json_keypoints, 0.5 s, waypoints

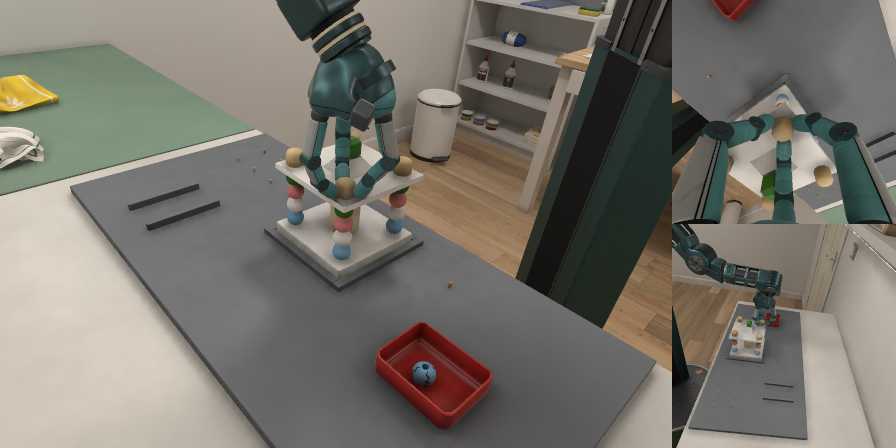R 409 330 153, 1 0 -100, 91 -41 0, 24, tips 0 -22 152, 17 10 152, -18 10 152. Base. Camera 425 835 429, -1 -83 -56, -100 -2 5
{"arm": {"points": [408.8, 329.2, 272.5, 389.3, 338.6, 152.4, 429.5, 320.4, 152.6], "thumb": [0.0, -21.6, 152.3], "index": [16.6, 9.6, 152.4], "middle": [-17.6, 10.1, 152.4]}, "base": [0.0, 0.0, 0.000]}

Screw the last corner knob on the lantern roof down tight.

{"arm": {"points": [408.6, 329.8, 271.4, 408.5, 341.7, 151.4, 409.3, 316.4, 151.5], "thumb": [0.0, -4.6, 145.2], "index": [-0.9, -0.7, 141.8], "middle": [1.6, -0.5, 141.7]}, "base": [0.0, 0.0, 0.001]}
